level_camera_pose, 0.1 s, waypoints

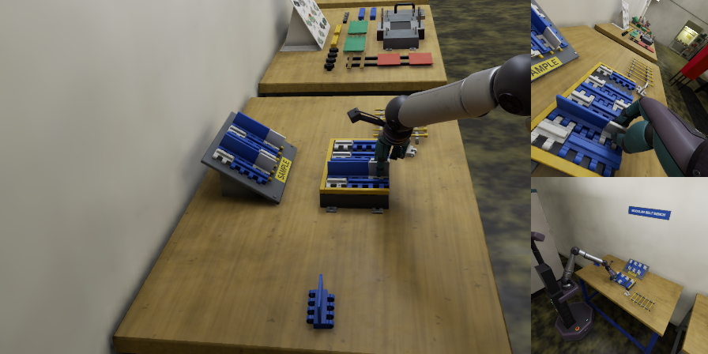R 228 696 1373, -18 98 8, 22 -4 98, 1, tips 15 38 124, 23 54 126, 7 55 125, -10 43 56, -22 41 51. Base. Camera 766, -3 45 89, 100 8 0
R557674593482598508522496598001t500500500i500500500m500500500r500500500l500500500 B500500500

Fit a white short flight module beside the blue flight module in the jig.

R557674593482598508522496598000t502515495i499492497m499493496l501499500
